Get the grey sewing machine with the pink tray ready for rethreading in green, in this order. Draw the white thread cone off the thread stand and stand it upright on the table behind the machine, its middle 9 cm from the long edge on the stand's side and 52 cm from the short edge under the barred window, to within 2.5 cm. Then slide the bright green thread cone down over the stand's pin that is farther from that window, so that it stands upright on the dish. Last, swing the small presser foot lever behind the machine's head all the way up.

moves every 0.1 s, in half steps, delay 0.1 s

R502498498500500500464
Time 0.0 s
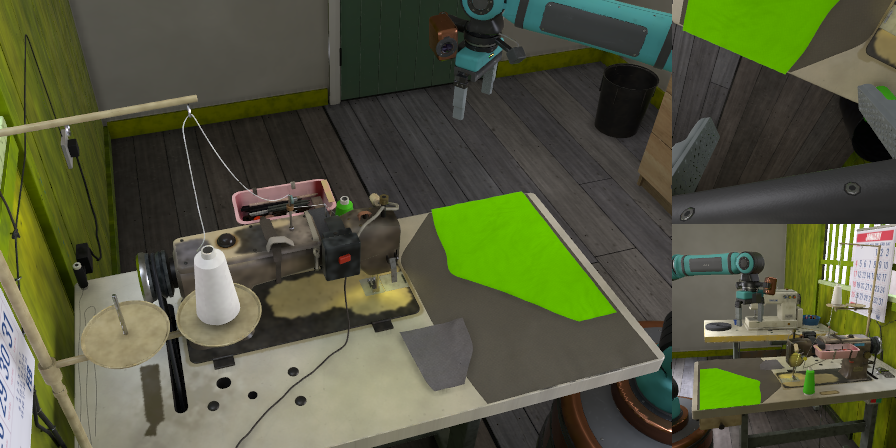C540 R567683559500600500440500420110

R499496490502498502500
R493494478504494504500
R481492453507488510500
R469488426511480519500
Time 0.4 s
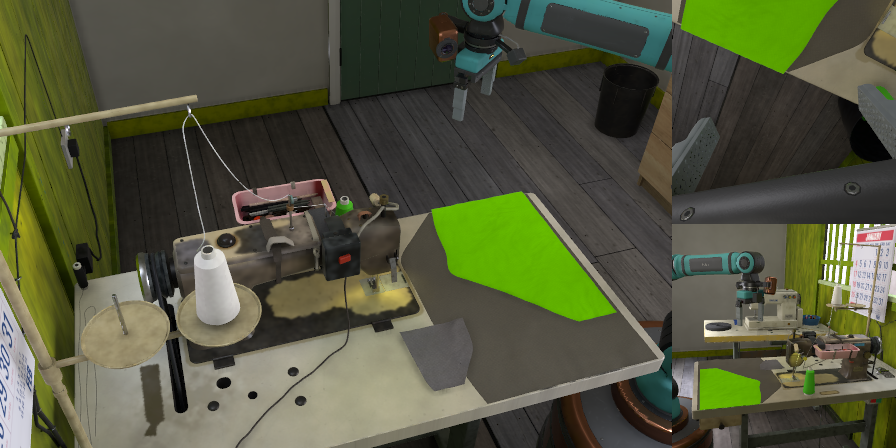C540 R567683557499600501441500419108

R456486401514474525500
R449482381516470529500
R446480370516468531500
R443478362514466531500
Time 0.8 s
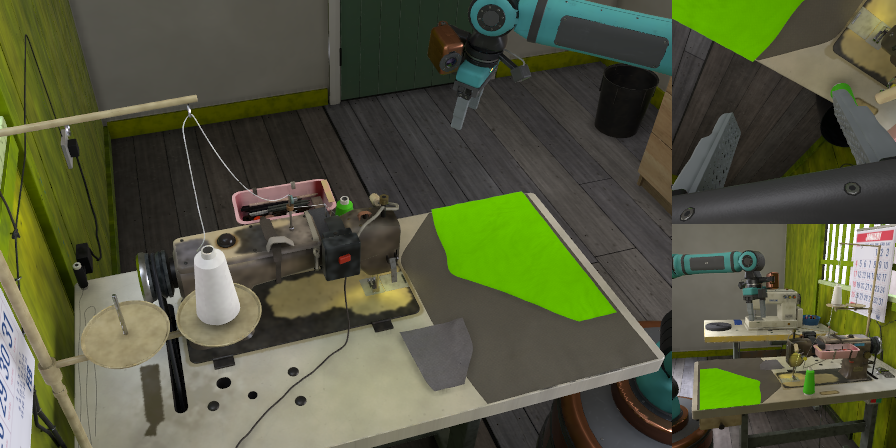C540 R560681542487599508453501412074

R443478358510466531500
R441478358508466529500
R443478356506468526500
R443478356504468524500
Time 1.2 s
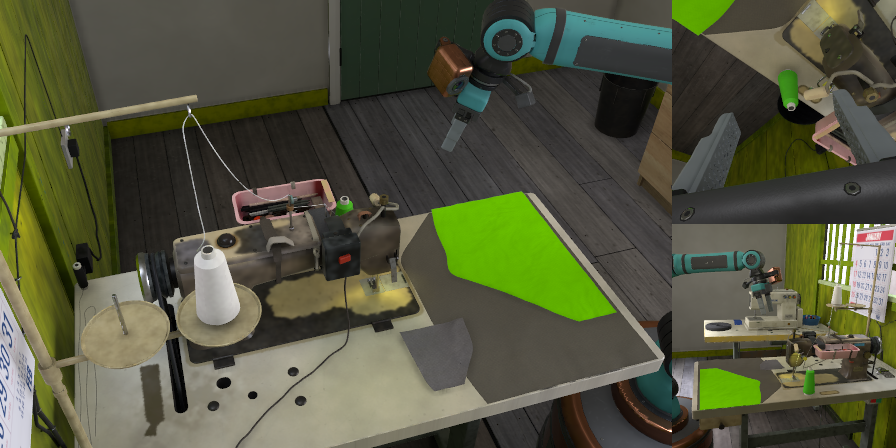C540 R550678521470595510469501405074

R443478354505470522500
R443478354503470520500
R445478352501472518500
R445478354499474516500
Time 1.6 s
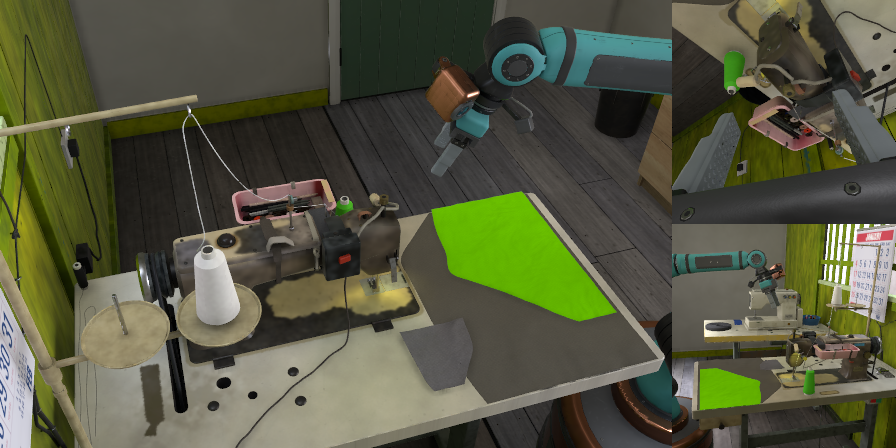C540 R541675499458591507485501401074

R445478354499476514500
R447478354499478512500
R447480352499478510500
R445480352497480510500
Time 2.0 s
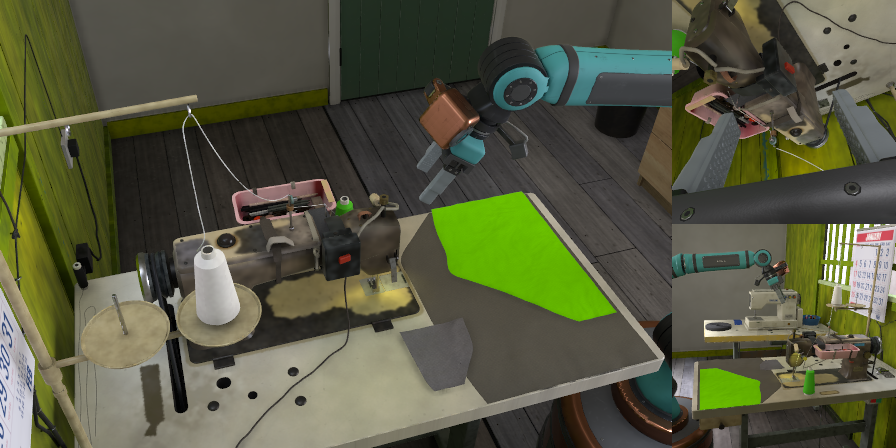C540 R533672477452587502497501400074

R443478356497480510500
R437480358497482512500
R430480363497484514500
R422480367497486518500
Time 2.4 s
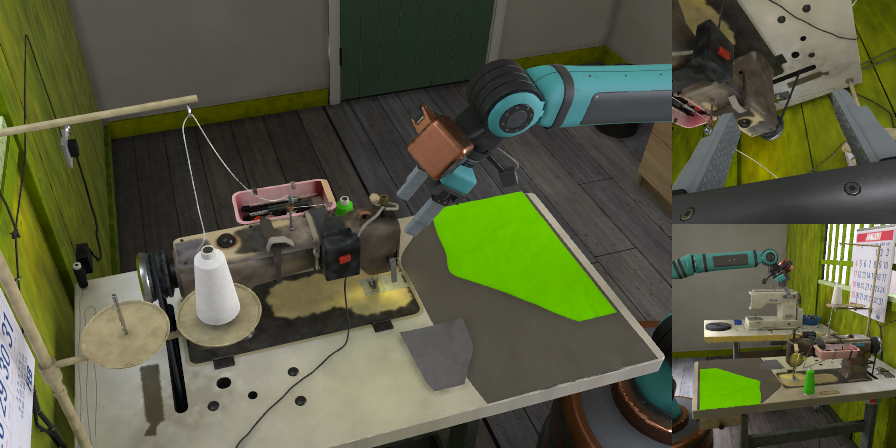C540 R523669455447585497507501400074

R412480374497488522500
R401480382496492526500
R388480395496494530500
R378482408494498534500
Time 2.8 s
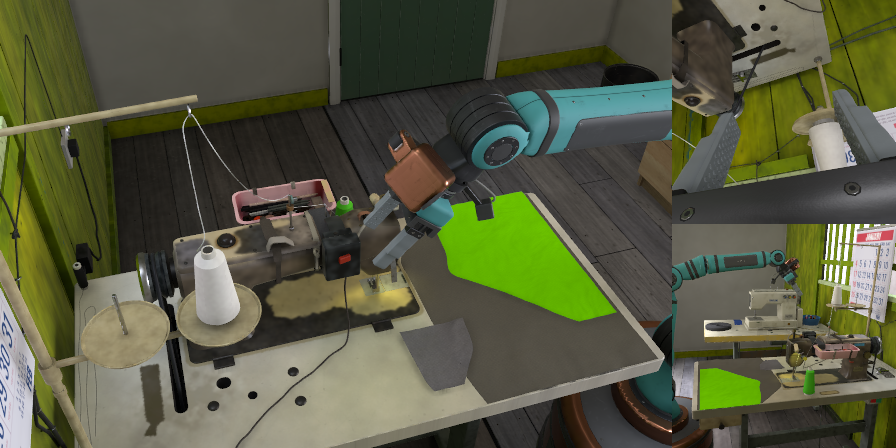C540 R511667438440580493512501401074

R370482426494500536500
R369484442494504538500
R384486461496504536500
R407490478496504530500
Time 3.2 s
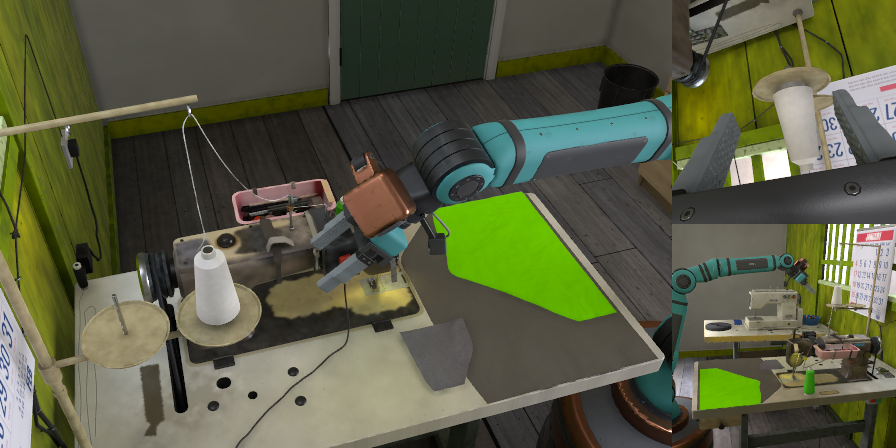C540 R489664424426566491512500401074

R440492490
R468492498499502512500
R488494499
hold
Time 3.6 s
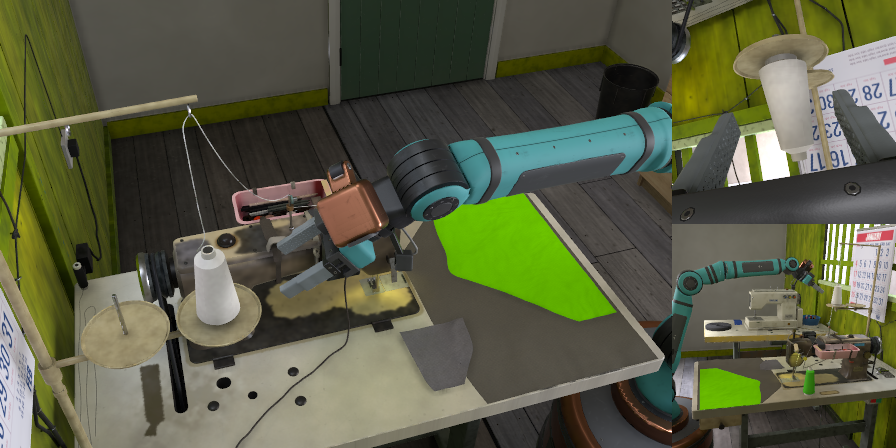C540 R479664422419558491511500401074

R502496500500500502500
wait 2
R494498502
R480500501
R452504497
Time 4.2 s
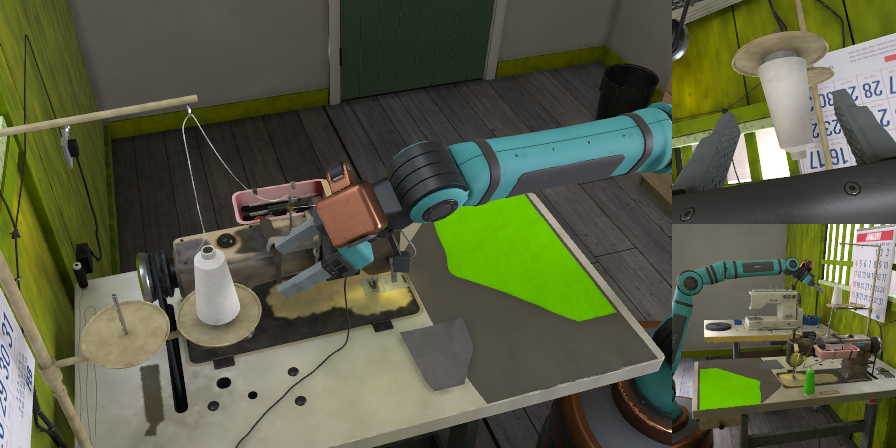C540 R479664422419557491511500401074

R424508495
R402510492
R392510491
R400506492
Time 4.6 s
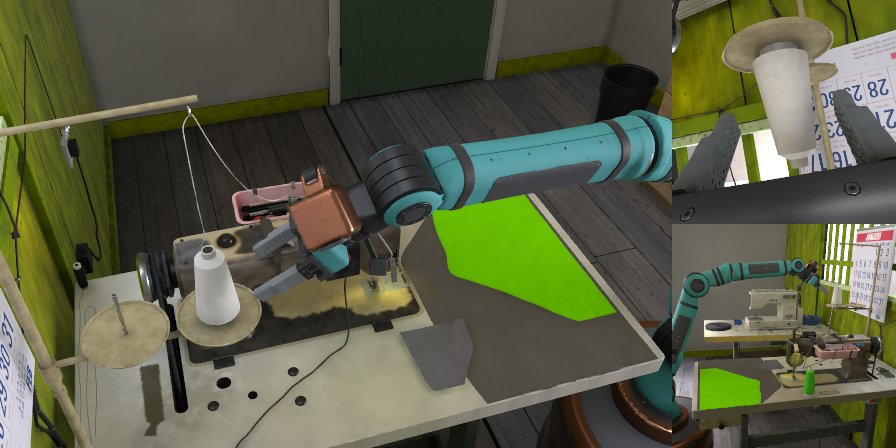C540 R469665421419558491511500401074

R418502493
R442500494
R466498498
R484496499
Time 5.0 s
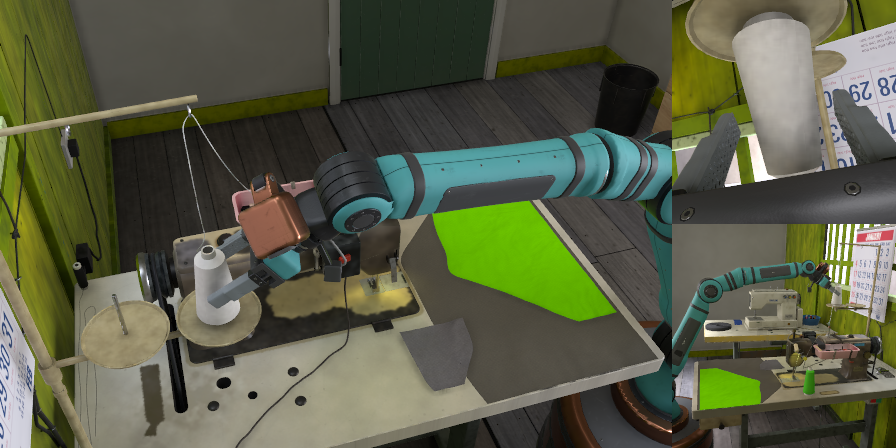C540 R454666420419558491511500401074

R494496500
hold
R502496500500500500470
hold
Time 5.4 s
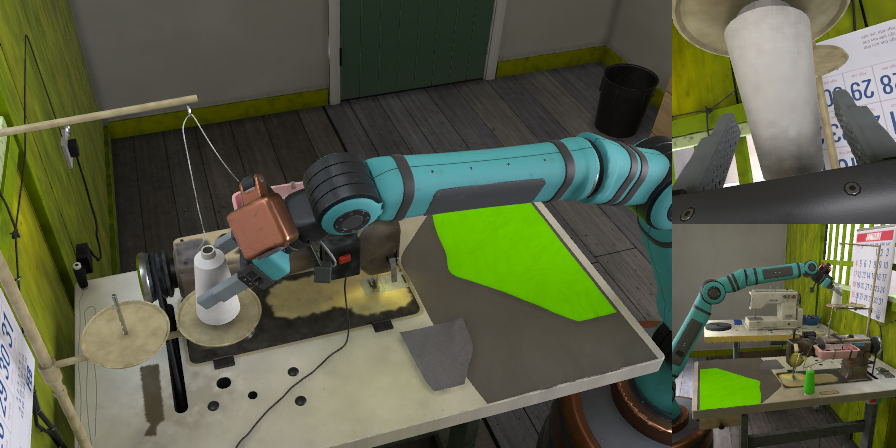C540 R452666420419557491511500401074

R502496500
hold
R502496500500500502492
hold
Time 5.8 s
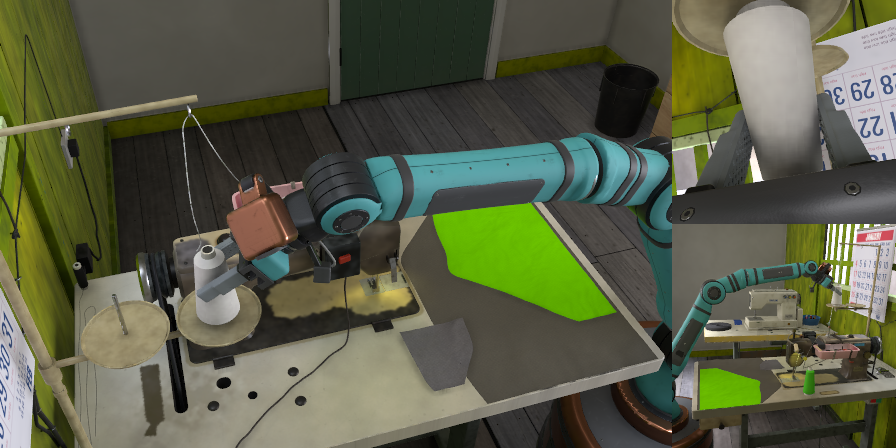C540 R452666420419558491511500401048

hold
hold
hold
hold
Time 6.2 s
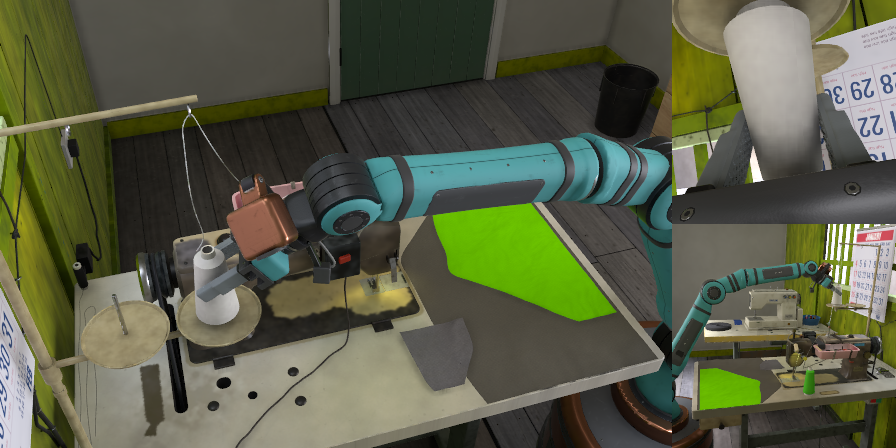C540 R452666420418557491511500401048

hold
R506494500
hold
hold
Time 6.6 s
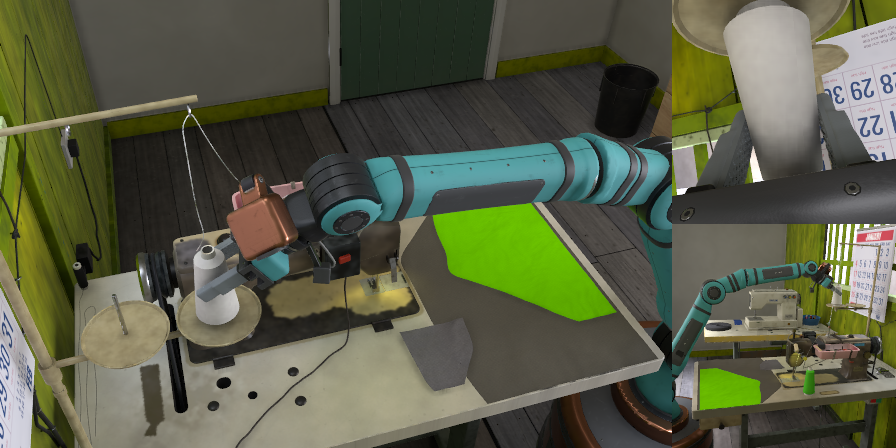C540 R452666420418557491511500401048

R506478502
R504462502
R506436502
R506416500
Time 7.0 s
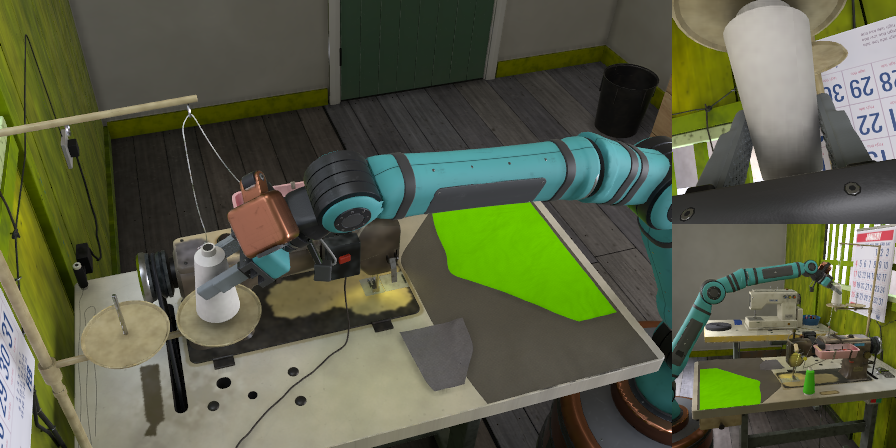C540 R452664420418557491511500401048

R508400501
R508396501
R516406501500500500500
R528422504500500498500
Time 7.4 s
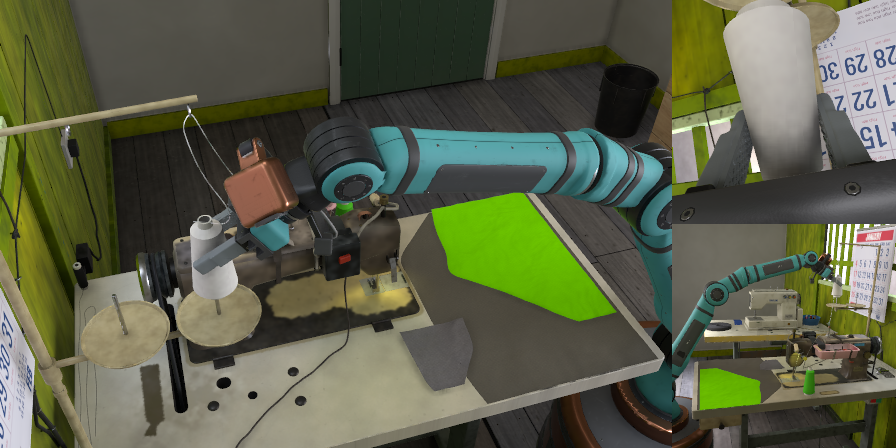C540 R453651420419557491511500401048

R556448506500502496500
R586470509500500494500
R614488511501500490500
R629506514501498488500
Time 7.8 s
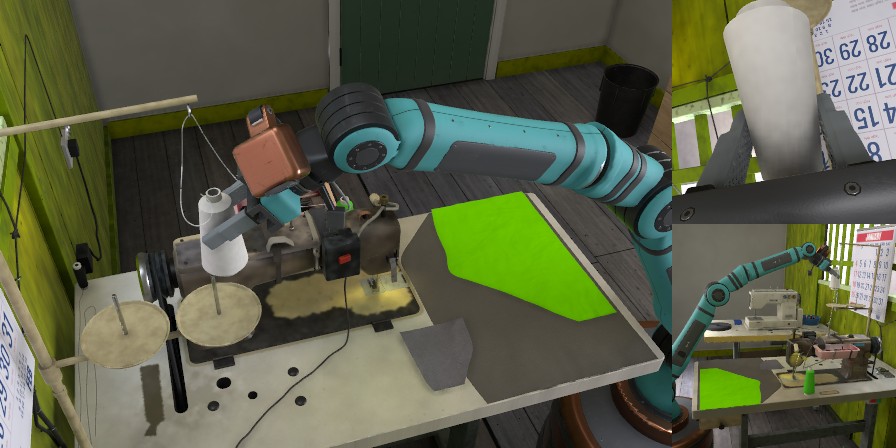C540 R459642420420559492510500401048

R622536512501494486500
R602566508501488488500
R574600505503482488500
R550624501503478490500
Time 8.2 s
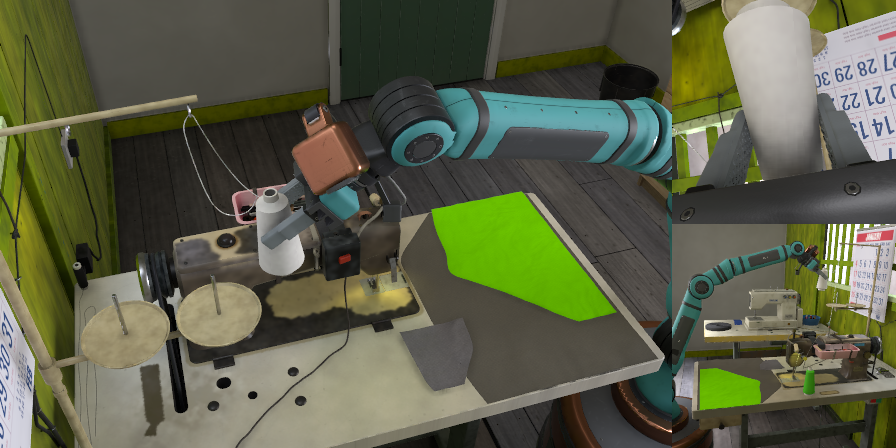C540 R477646422423563490513500401048

R536638502503478492500
R532642506500480494500
R535642514500482496500
R541640521500486498500
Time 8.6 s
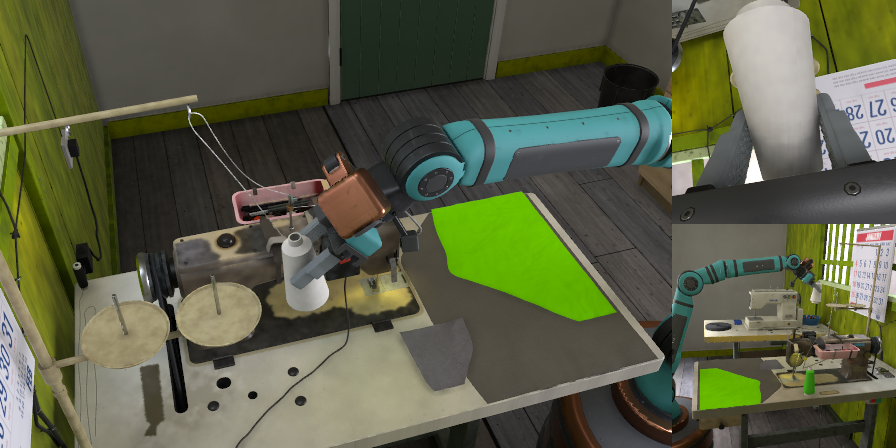C540 R483666422428567483524501403048

R544642529500490500500
R550640533498494504500
R556638540498498506500
R561632546497502508500
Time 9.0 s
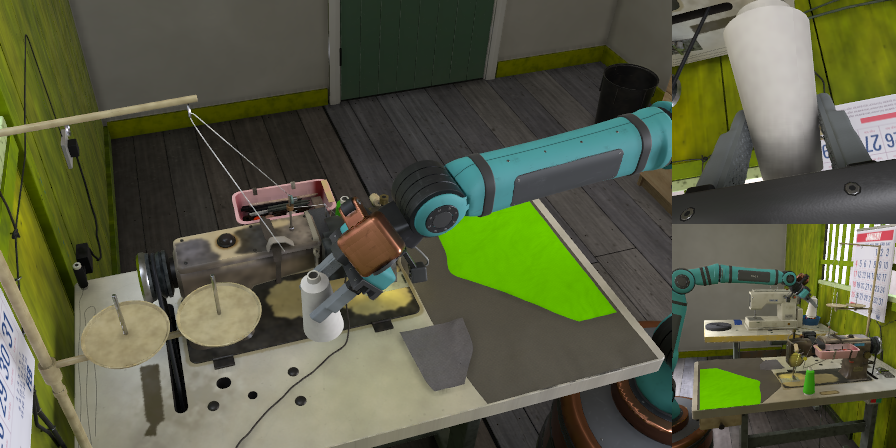C540 R489688426429566478530500405048

R563624550497504510500
R563622550497504510500
R563624550497504510500
R561626548497504510500
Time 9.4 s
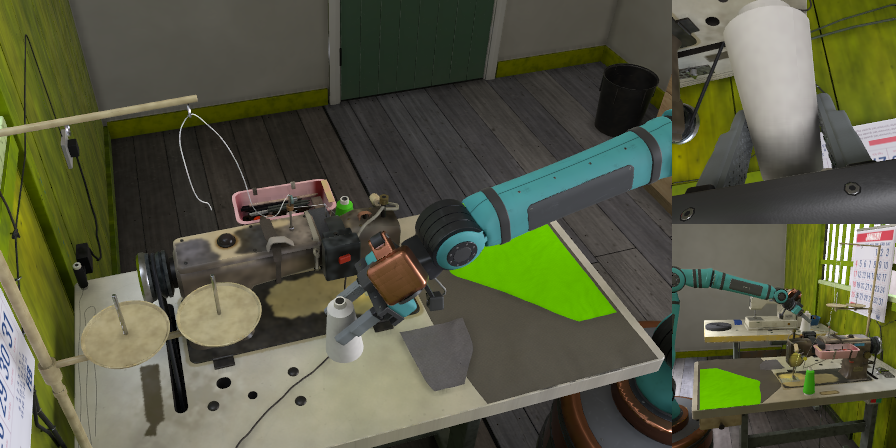C540 R498708433425562477529500404048

R555626544497504508500
R546626537498504506500
R531618524500502504500
R519606513
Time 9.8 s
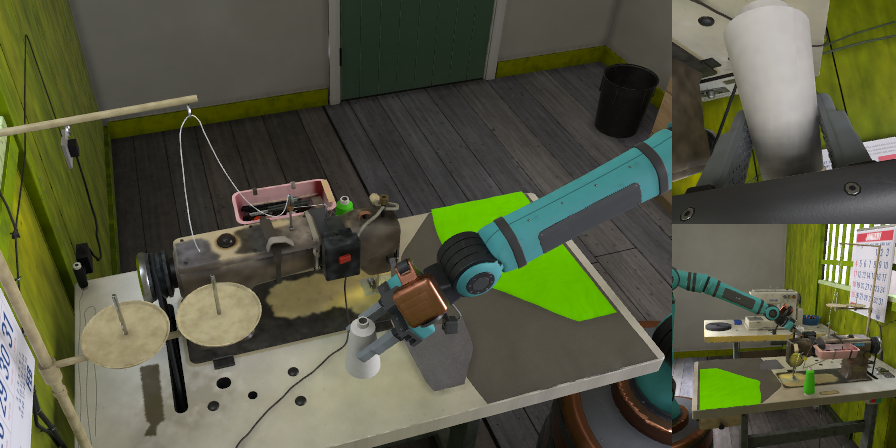C540 R506728440422558478527500404048

R510586507
R506568502
R504546500
R504530500
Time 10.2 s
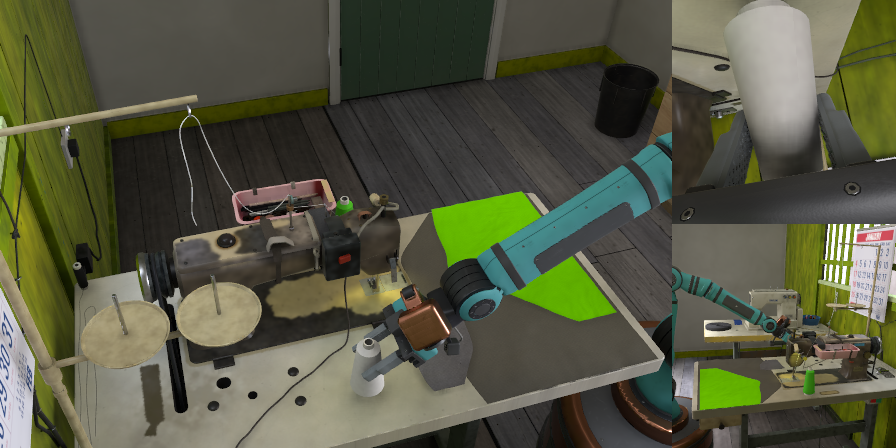C540 R508743441421557478527500404048

hold
hold
hold
hold
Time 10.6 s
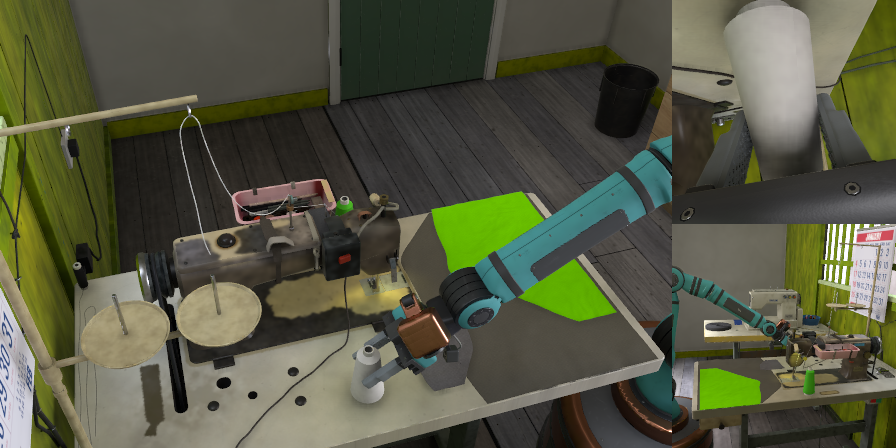C540 R508747442421557478527500404048

hold
hold
hold
R502498498500500500526
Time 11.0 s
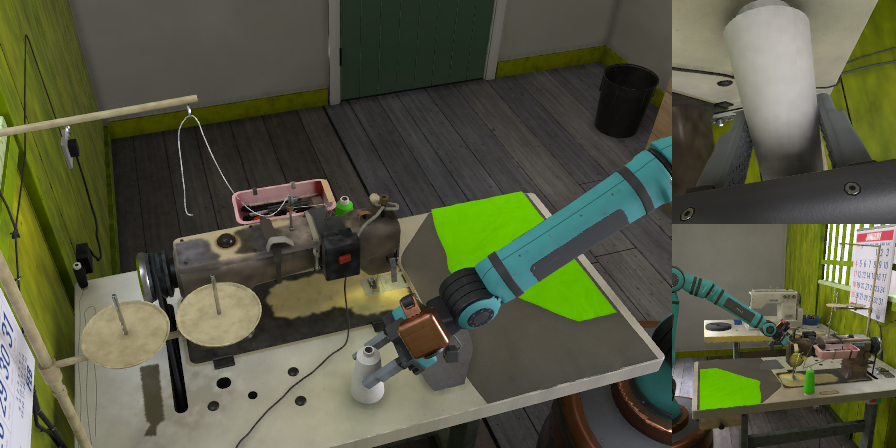C540 R508748442421558478527500404048

hold
hold
hold
R506496500
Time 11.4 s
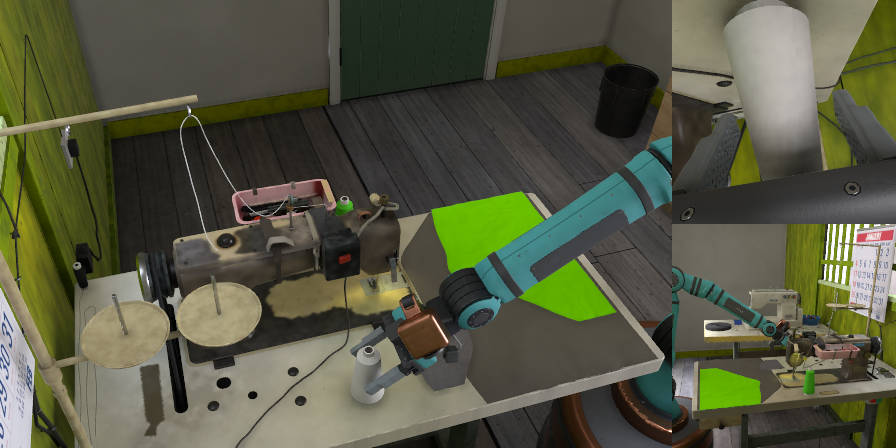C540 R508748441421558478527500404074

R520494505500500498500
R541490511500500494500
R573486521503500488500
R602480533505500484500
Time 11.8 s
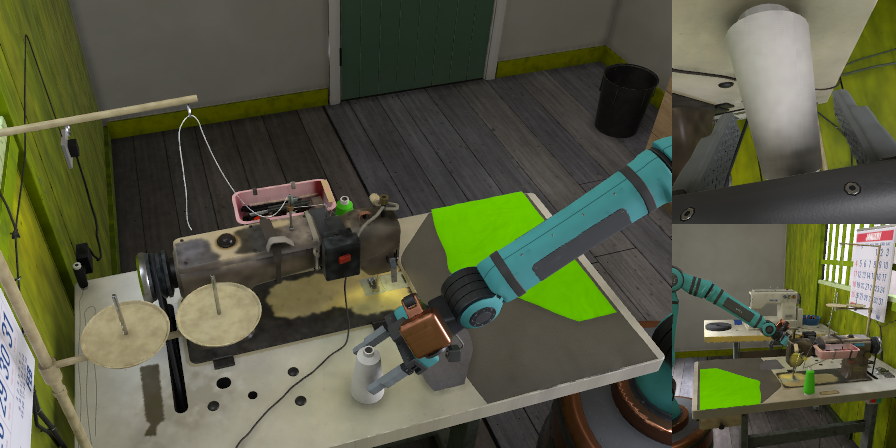C540 R510748442422559478527500404074

R621476552505500480500
R626474570505500480500
R614470593505500480500
R599472612505500484500
